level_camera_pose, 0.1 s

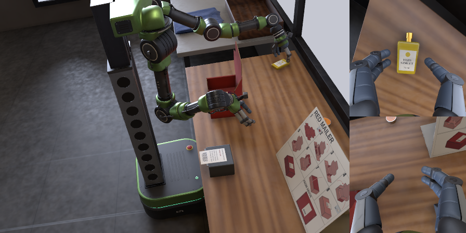R 184 1084 1141, 64 77 -4, -6 0 -100, 58, tips 0 -38 146, 12 36 146, -12 37 147. L 469 1179 1719, 13 99 7, 48 0 -88, 72, tips 0 45 145, 12 -44 146, -12 -44 147. Base. Camera 1235, -10 67 74, 99 15 0
R546771535564577496494500400058t500500500i500500500m500500500 L617795680513599507548500412072t500500500i500500500m500500500 B500500500

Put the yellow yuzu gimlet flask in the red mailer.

R546771535564577496494500400059t500499500m500501500 L616802679513599507549500413071
